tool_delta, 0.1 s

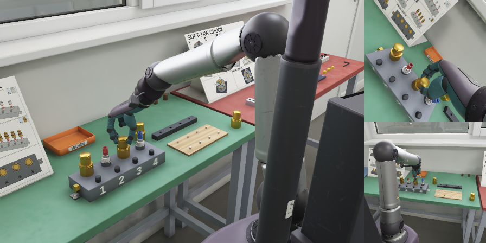R -160 548 977, 0 100 0, -94 0 35, 20, tips 12 29 124, 24 64 125, 6 65 125, -10 43 56, -22 41 51. Base. Camera 644, 1 44 90, 100 -2 0

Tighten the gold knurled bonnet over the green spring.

R500500500500500531484t508525491i498488496m500488495r500500500l500500500 B500500500
